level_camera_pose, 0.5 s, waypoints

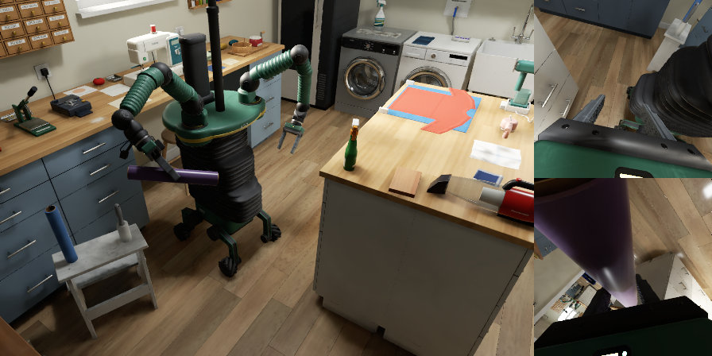R -320 733 1067, 65 69 -31, -25 58 77, 49. L 107 1049 1802, -38 75 -54, -82 0 57, 76. Base. Camera 1785, 0 57 82, 100 0 0
R420683517565569469475558577049 L527762701462575446418500557076 B500500500

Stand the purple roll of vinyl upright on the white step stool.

R420683517565569469475558578040 B460493428
